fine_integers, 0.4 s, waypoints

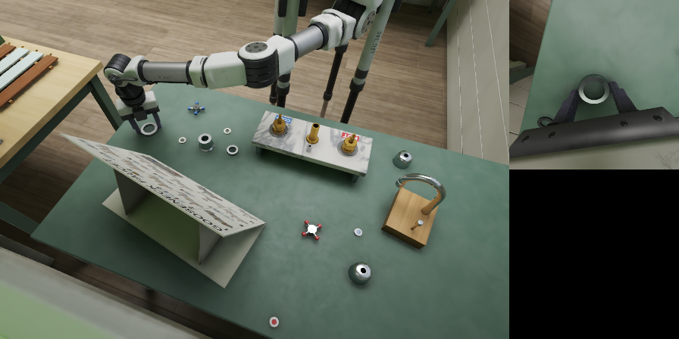R 400 -643 16, -1 0 -100, -30 95 0, 57. Base. Camera 1040 -330 719, -54 3 -84, 6 100 0
40043,-64284,1557,4768,-30963,-26,5748,0,0,0

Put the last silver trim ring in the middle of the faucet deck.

40097,-64176,2655,4770,-30962,-31,4685,10,6,3
